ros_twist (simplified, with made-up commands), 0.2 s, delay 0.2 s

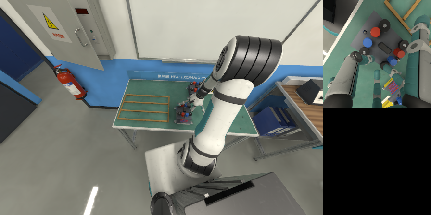R 426 -196 128, 10 14 -98, 83 -56 0, 31, tips 0 -23 145, 110 -36 132, 14 19 145, -14 19 146, -112 -36 130. Base. Camera 11 166 828, 56 -16 -82, -27 -96 0

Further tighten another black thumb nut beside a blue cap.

twist: {linear: {x: -0.054, y: 0.021, z: -0.013}, angular: {x: 0.01, y: 0.03, z: 0.83}}
gripper: {position: 0.035}
thumb: {thumb_x: 0.000, thumb_y: 0.000, thumb_z: 0.000}
index: {index_x: 0.000, index_y: 0.000, index_z: 0.000}
middle: {middle_x: 0.000, middle_y: 0.000, middle_z: 0.000}
ring: {ring_x: 0.000, ring_y: 0.000, ring_z: 0.000}
little: {little_x: 0.000, little_y: 0.000, little_z: 0.000}
cmd_vel: {linear: {x: 0.000, y: 0.000}, angular: {z: 0.00}}
